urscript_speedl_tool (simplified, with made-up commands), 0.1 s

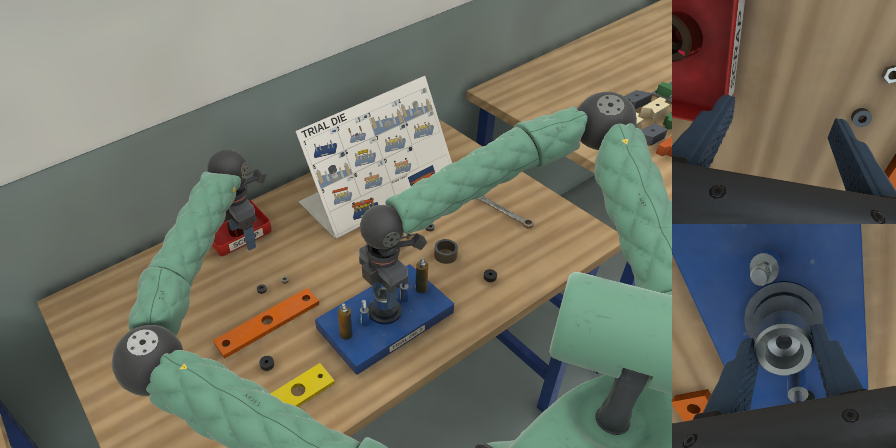R 37 1057 902, 0 100 0, 57 0 -82, 44. L -301 1049 1112, -1 100 1, 57 1 -82, 78. Base. Camera 1147, -4 68 73, 100 7 0

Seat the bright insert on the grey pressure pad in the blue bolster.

right: speedl(in_tool([-0.001, 0.003, 0.014, 0.00, 0.00, 0.00]), a=5)
right: rq_move(177)
left: speedl(in_tool([-0.055, 0.229, 0.001, 0.00, 0.00, 0.00]), a=5)
left: rq_move(75)
set_base([0.000, 0.000, 0.00])
